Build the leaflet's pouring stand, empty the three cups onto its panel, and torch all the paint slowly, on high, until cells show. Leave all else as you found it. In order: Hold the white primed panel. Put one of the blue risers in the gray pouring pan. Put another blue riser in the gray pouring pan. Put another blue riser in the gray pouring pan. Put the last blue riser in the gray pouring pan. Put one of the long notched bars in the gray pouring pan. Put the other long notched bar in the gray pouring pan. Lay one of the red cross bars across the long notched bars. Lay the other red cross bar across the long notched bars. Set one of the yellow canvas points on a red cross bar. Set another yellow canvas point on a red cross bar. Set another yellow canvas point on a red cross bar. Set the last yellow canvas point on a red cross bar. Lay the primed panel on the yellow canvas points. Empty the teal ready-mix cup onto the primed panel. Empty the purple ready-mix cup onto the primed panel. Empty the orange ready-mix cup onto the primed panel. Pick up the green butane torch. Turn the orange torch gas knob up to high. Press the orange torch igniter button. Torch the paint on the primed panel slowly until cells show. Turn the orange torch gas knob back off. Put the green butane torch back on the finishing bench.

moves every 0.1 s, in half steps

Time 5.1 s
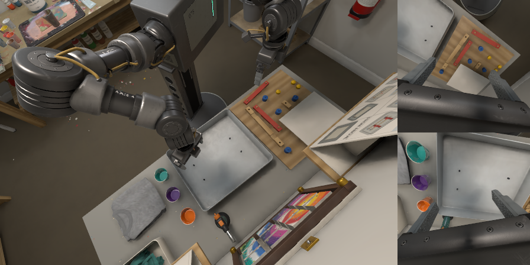C567 R470669295500600500553500585110e421560302 L541643366500600500553500585110e544550429

hold
B500500502
B500500509
B500500519
B500500529
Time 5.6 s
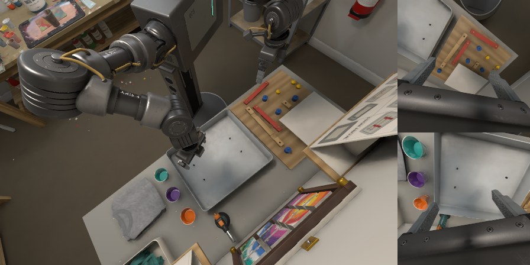C567 R475669295500600500550500586110e425560301 L544643369500600500550500586110e544550431

R504498502 L504500504 B500500537
B500500545
R502500502 B500500553
R502500502 B500500560
B500500565
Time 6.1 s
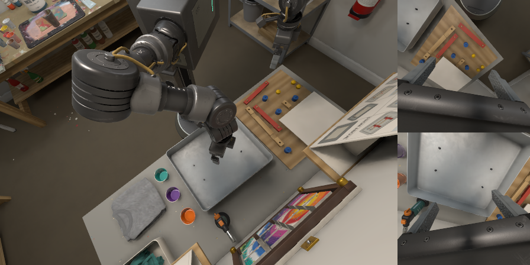C567 R502669301500600500534500594110e450560298 L556643386500600500533500594110e545550447

L502500502 B500500571
B500500577
B500500581
B500500583
B500500583
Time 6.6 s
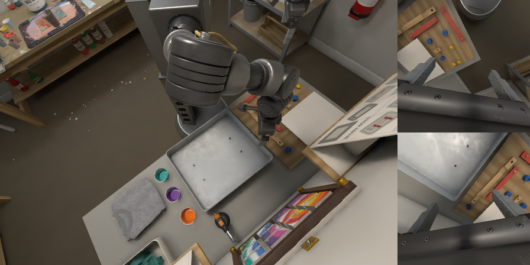C567 R541669320500600500505500600110e490559302 L568643417500600500505500600110e540550471

R500500502 B500500585
B500500583
B500500582
B500500580
B500500576
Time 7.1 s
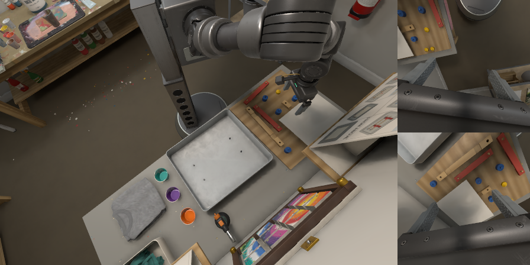C567 R571669348500600500478500598110e531559319 L571643448500600500478500598110e528550495

R498498500 B500500571
R498498498 B500500565
B500500559
B500500553
B500500545
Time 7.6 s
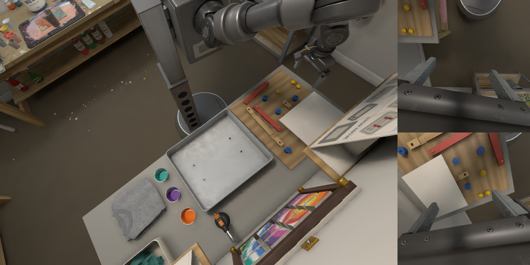C567 R589668376500600500456500590110e558559339 L566643475500600500456500590110e514550510

B500500537
R498500498 B500500527
L500500496 B500500518
R498500496 B500500509
B494500502
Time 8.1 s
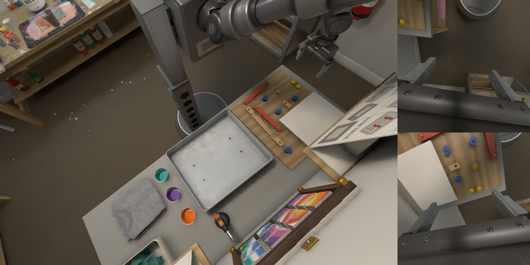C567 R595668389500600500448500585110e567559349 L563643485500600500448500585110e507550515

B480500499
B464500499
B454500500
B451500500
B457500500
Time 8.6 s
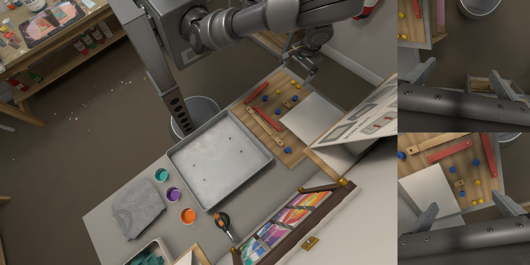C567 R576668377500600500448500585110e551559339 L544642473500600500448500585110e492550506

B472500500
B489500499
B499500494
B502500485
B501500474
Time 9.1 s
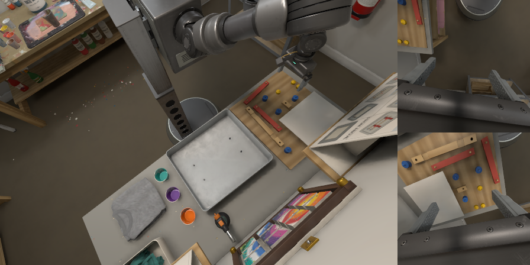C567 R573669374500600500450500586110e543560333 L543644470500600500450500586110e487551501

R492496492 L492494492 B500500464
B499500456
B500500448
R502502500 L504502500 B500500441
B500500434
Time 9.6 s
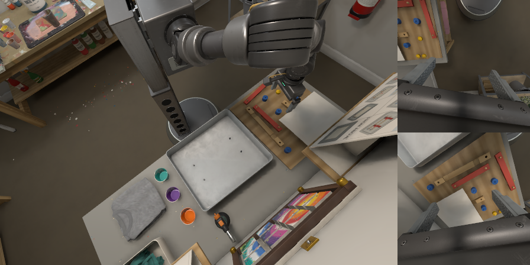C567 R559669347500600500467500594110e525560316 L548643448500600500467500594110e498550491

B500500428
B500500424
R496498498 B500500419
B500500418
L500500502 B500500416
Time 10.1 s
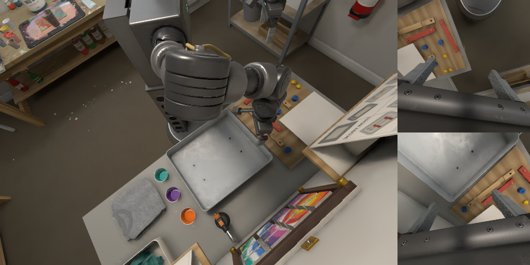C567 R533669318500600500493500600110e490560295 L549643418500600500492500600110e513551471

B500500417
B500500418
B500500420
B500500423
B500500428
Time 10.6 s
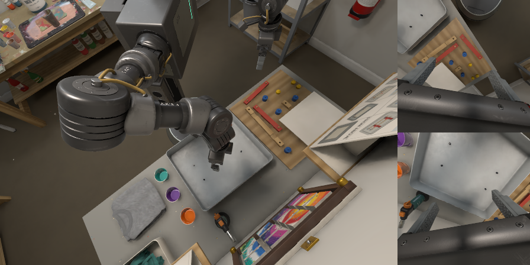C567 R493669292500600500525500597110e448560285 L539643382500600500525500597110e522551446

B500500433
B500500440
B500500448
B500500456
R502500502 B500500465
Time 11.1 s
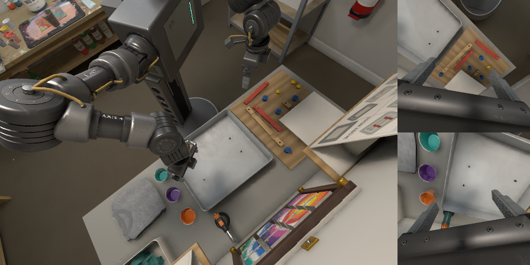C567 R466669284500600500542500591110e418560286 L529643364500600500542500591110e523551427

L502500504 B500500474
B500500484
R504498502 L504500504
hold
hold
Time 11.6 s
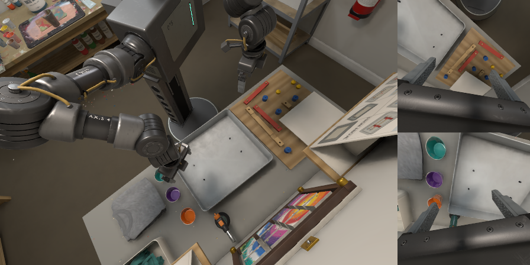C567 R459668283500600500547500588110e410560287 L525643359500600500547500588110e523550423

hold
hold
hold
hold
R500500498500498498500
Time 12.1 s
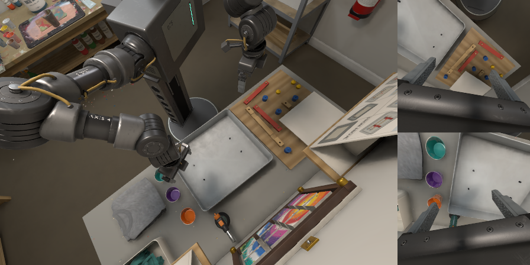C567 R459668283500600500547500588110e411559287 L525643359500600500547500588110e523550423

R500500496500496496500
R498500492500492492500
R496502490500488488500e460512498
R496504488500484484500e452518498
R498506488500480480500e444522498
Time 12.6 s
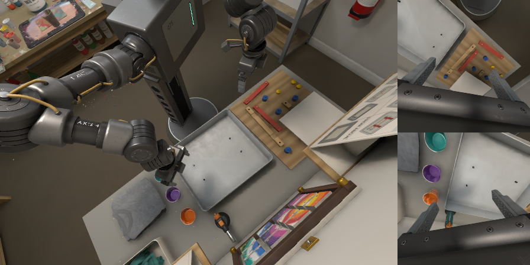C567 R459669280510599501537495593110e403562286 L525643359500600500547500588110e523550423

R502508488498476478500e438534494
R506512488496474474500e432544494
R512516490494470472500e432556492
R518518494492466470500e434564492
R526520500490462468500e440572492
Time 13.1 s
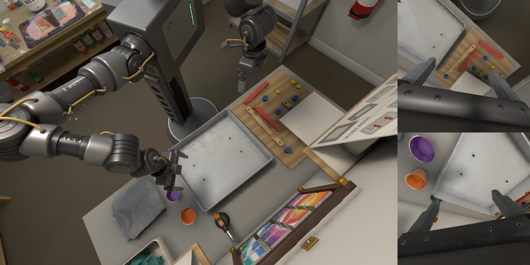C567 R462673278534594503509494599110e386575284 L525643359500600500547500588110e523550423

R536522506486460466500e448582490
R548524512482458464500e458590488
R562522518480456464500e472594484
R572520526476452464500e488596482
R584514532472450464500e504598480
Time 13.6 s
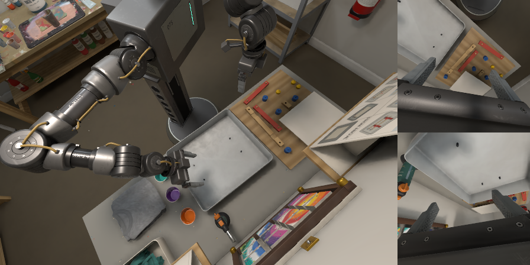C567 R477679283561579507469515594110e376598281 L525643359500600500547500588110e523550423

R592508540468450464500e518596478
R596500548466452464500e534586480
R600494558462450464500e546578476
R600490564460448464500e558568476
R598482568456448466500e568554478
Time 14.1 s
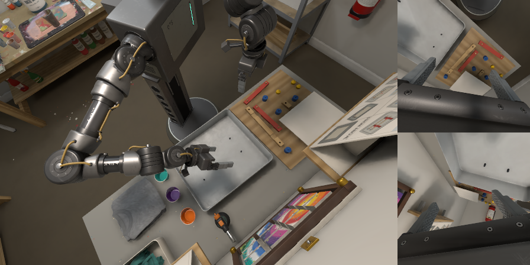C567 R500679295577562516445551566110e386621275 L526643359500600500547500588110e523550423

R596474570454450466500e576546480
R590470572454454468500e580534482
R578472568456458472500e574522484
R570470566456462472500e576512488
R560470560458466476500e570504490
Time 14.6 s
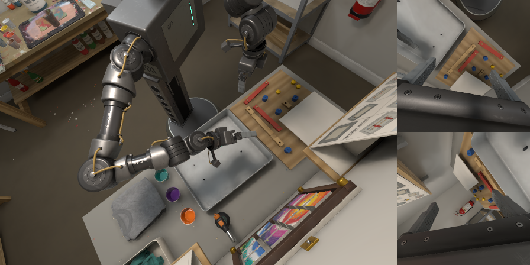C567 R522672313584548526447584515110e406629271 L526643359500600500547500588110e523550423

R550472554462470478500e562496492
R542476546468474480500e556494496
R532480538472478484500e546492498
R524484530478484488500e536490498
R518486524482488490500e528490498
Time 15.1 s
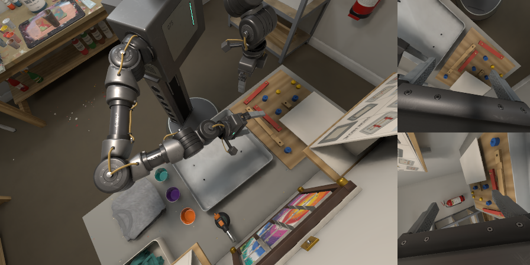C567 R533666325584543532463590477110e420627269 L526643359500600500547500588110e523550423

R512492516488492494500
hold
hold
hold
hold
R502500500500500500466
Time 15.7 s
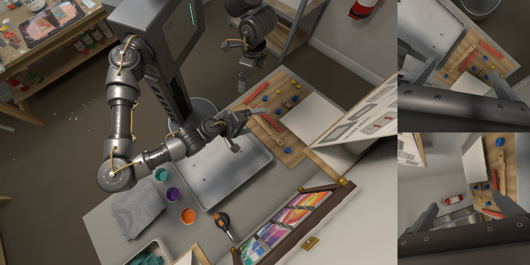C567 R534665326584542533465590473110e423626269 L525643359500600500547500588110e523551423

R514508500
R532518500
R558534500
R582548498
R596556498
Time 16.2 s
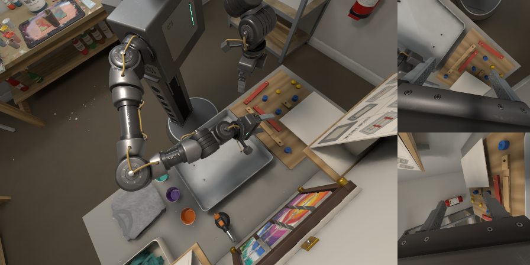C567 R545671326584542533465590473076e433631271 L525643359500600500547500588110e523551423

R600558498500500500500
R598558500e586534530
R592562502e586534536
R582564506e574536538
R570568510
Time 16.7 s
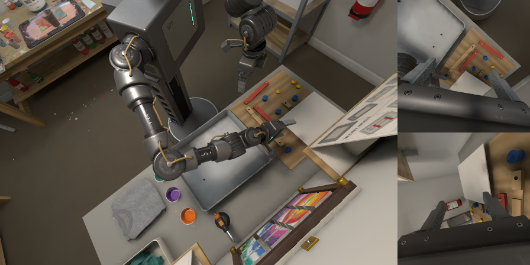C567 R572689326584542534465590473076e455641279 L526643359500600500547500588110e523550423

R562570512
R554572516
R546570518
R538562516
R528544512
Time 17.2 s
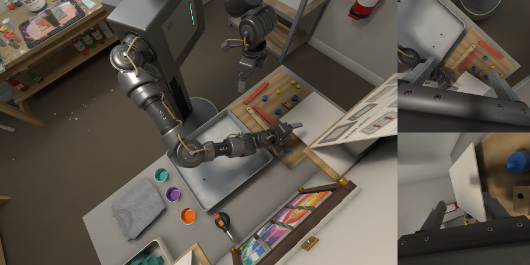C567 R584705330584542534465590473076e468652291 L526643359500600500547500588110e523550423

R518526506
R508512502
hold
R498500500
hold
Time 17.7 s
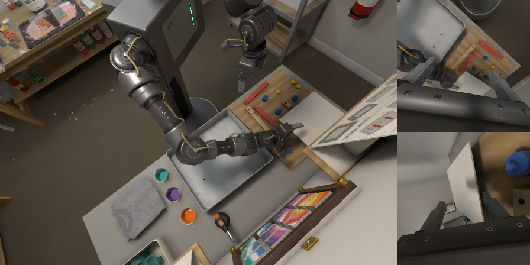C567 R586709331584542533465590473076e471654294 L526643359500600500547500588110e523550423

hold
hold
R508504502
R516508506
R524512510
R530514512
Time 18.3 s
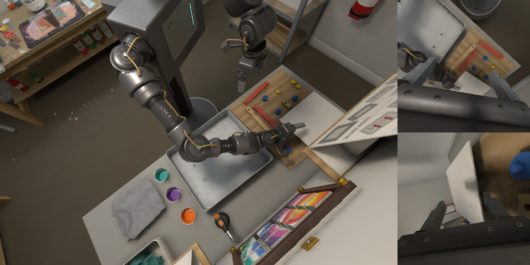C567 R590711332584542533465590473076e474655297 L526643359500600500547500588110e523550423

R530514512
R528512512
R522510508
R514506504500500500490
R506498502502500498500
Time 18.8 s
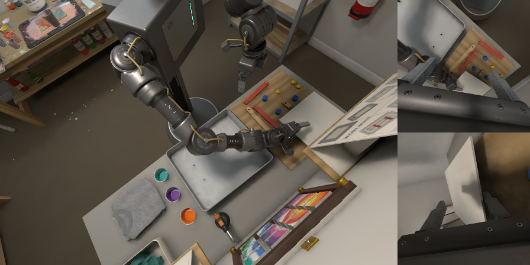C567 R595714335584542533466590473076e480657303 L526643360500600500547500588110e523550423

R500490498504500496480
R496486496504500494500
R496484496504500494487
R498486498504500494500
R500488500504500494490
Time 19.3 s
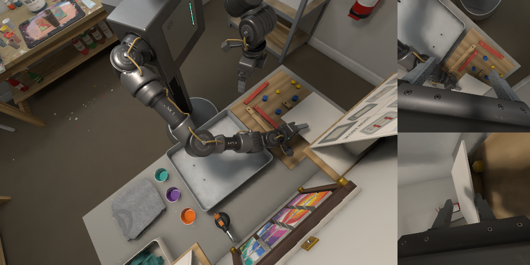C567 R595710334586537535470592476039e478658302 L526643359500600500547500588110e523550423

R500488502504500494500
R500488502504500494490
R502488502504500496500
R504488500504500496490
R506486502504500494500
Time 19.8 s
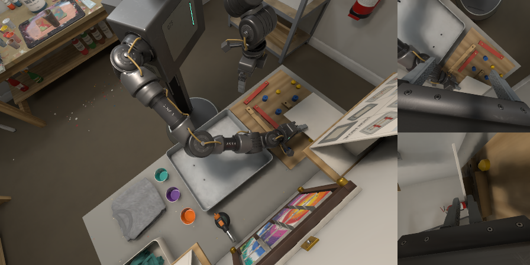C567 R595707334588532536474595480016e477659302 L526643359500600500547500588110e523550423

R504490504504500494484
R502498502504500496500
R498506500504500496500
R498506500
R498500500
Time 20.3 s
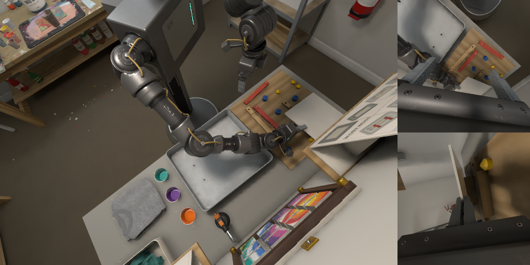C567 R596707334589527537478596483003e476661303 L526643359500600500547500588110e523550423

R500484500
R500466498
R496440498e494464468
R488422496
R464422486
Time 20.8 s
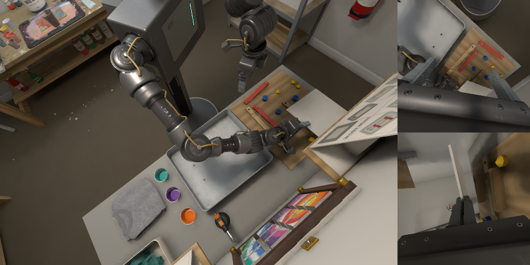C567 R595696334589528537477596482003e475654297 L526643359500600500547500588110e523551423

R436436476
R414456466
R402470464
R396478462
R398480462e402476452
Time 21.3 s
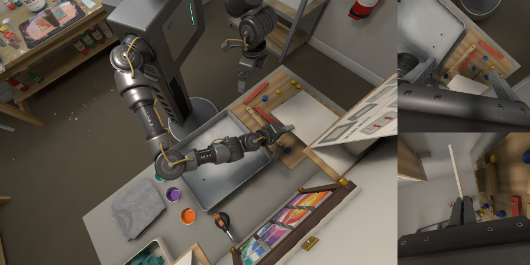C567 R573685325589528537477596482003e454648281 L526643359500600500547500588110e523551423

R398480462e400472458
R396480462e400474466
R396482462e396472472
R396486460
R396492462
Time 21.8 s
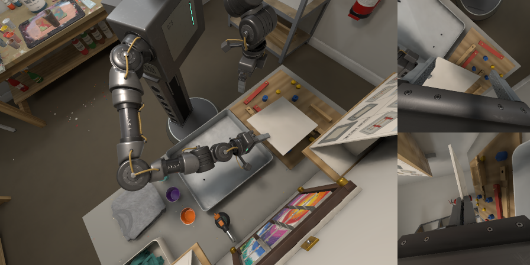C567 R546680315589528537477596482003e427640272 L526643359500600500547500588110e523550423

R396496460500500500500
R396498460
R398500460500502500500
R396502460
R396500460498502500500
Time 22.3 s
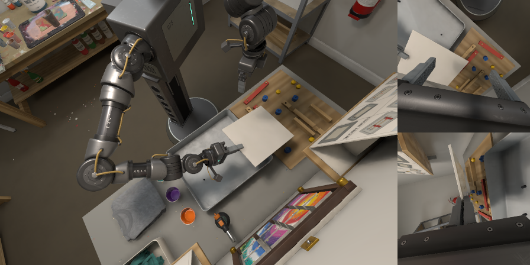C567 R516680304589529536476596482003e401631272 L526643359500600500547500588110e523550423

R396500462
R396500462500500502500
R396500462500500502500
R396500460
R400500462498502500500
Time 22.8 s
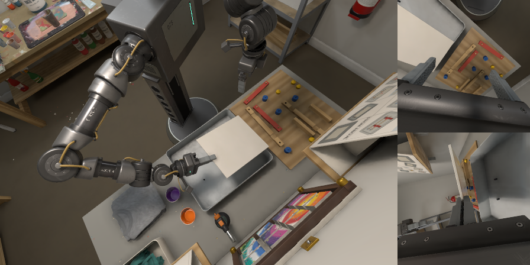C567 R492680294589530535475595481003e380618278 L526643359500600500547500588110e523550423

R404500464
R414500468500502502500e452464526
R432500474
R454500482
R472500490
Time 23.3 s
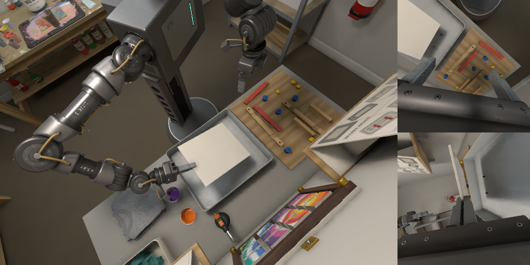C567 R471680286589531534474595481003e369609284 L525643359500600500547500588110e523550423

R488498494
hold
hold
R502500502
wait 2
B500500497
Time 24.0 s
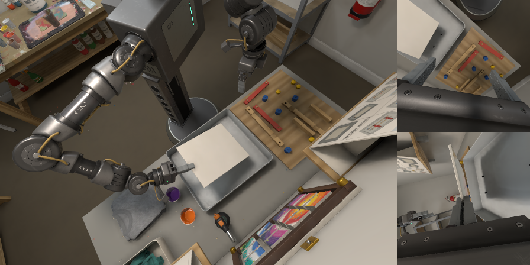C567 R470680286589532533473595481003e368609284 L526643359500600500547500588110e523550423

B500500490
B500500479
R496498500 B500500467
B500500457
L496500498 B500500447
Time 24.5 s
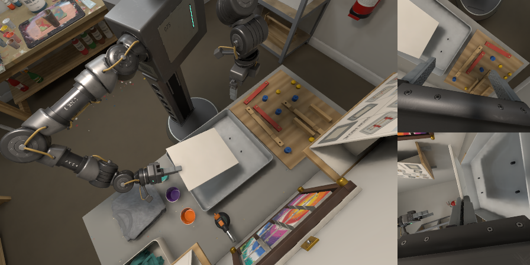C567 R457680283591532525472595484003e356609291 L519643352500600500554500584110e523550415

B500500439
R498500500500502498500 B500500432
B500500426
R498498502 B500500422
B500500419
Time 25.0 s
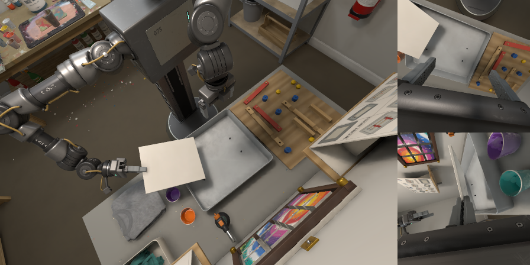C567 R415680283595531498469595492003e324609315 L494643331500600500576500565110e516551394

B500500418
B500500419
B500500420
B500500424
B500500431
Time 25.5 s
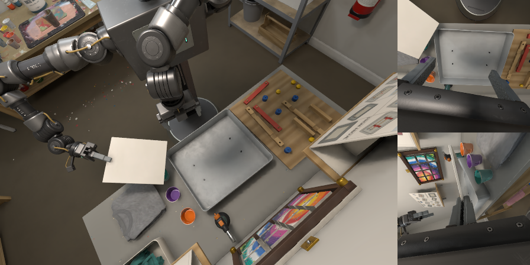C567 R374680295590531471468595501003e295609352 L463643318500600500591500541110e502551371

B500500437
B500500444
B500500454
B500500464
R504498498500498500500 B500500475
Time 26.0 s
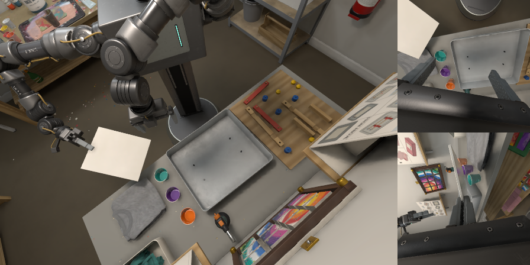C567 R351680308584531456469595507003e283609381 L443643315500600500597500524110e490551360

L504500500 B500500486
R506498498 L506500500
hold
hold
hold
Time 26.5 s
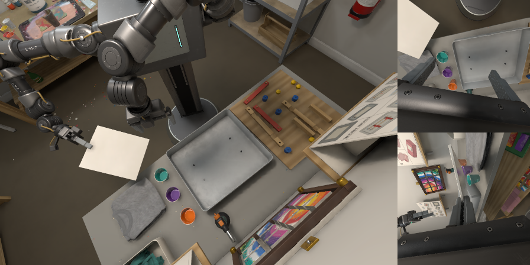C567 R350680309584531455468595507003e282609384 L442643315500600500597500523110e488550358

hold
L512510500500490500460
L530524500500480502460
L556544500502464504460
L576560502504448506500
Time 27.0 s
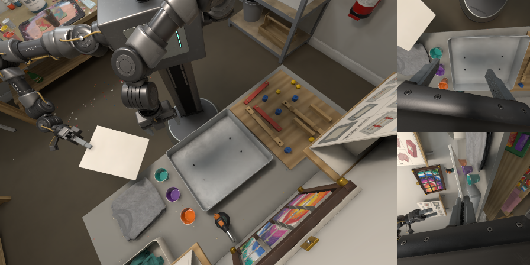C567 R350680309584531455468595507003e282609384 L450650315498600501591501541087e495553355

L586570502504440506460
L586572500502438504460
L586572500502438504500
L586572502502438506500
L588572502504436506500
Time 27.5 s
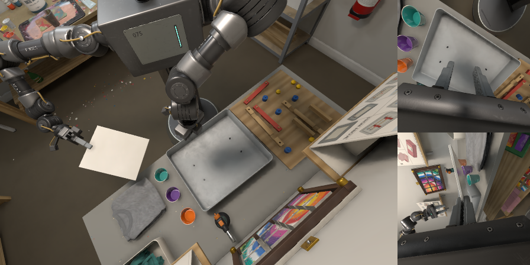C567 R350680309584531455468595507003e282609384 L472669315492600501554504584040e519565348

L590572500504436504500
L590572500502438504500
L586572500502438506500e592572502
L586572500502438506500e592576508
L588572500502438504500
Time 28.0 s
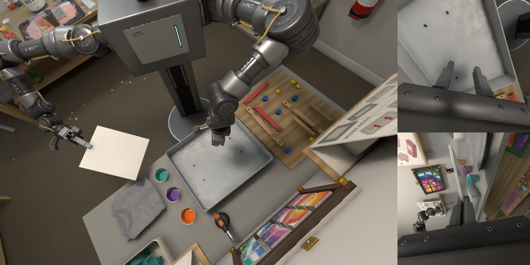C567 R350680309584531455468595507003e282609384 L493686315488599498505502600040e543582348

L592568500502438504500e584574524
L592560498502438506500e590576536
L600550498500436506500
L608538500498436504500
L614524498496436504500
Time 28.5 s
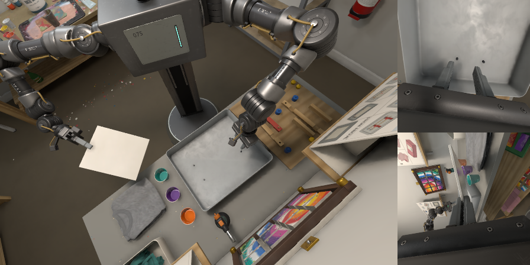C567 R350680309584531455468595507003e282609384 L522702315486599491445500583040e565599358

L614514498496438504500
L614506498496438502500e564526568
L616504498496436502500e558528568
L614502498496438502500e548522562
L616506496494438502500e536516552
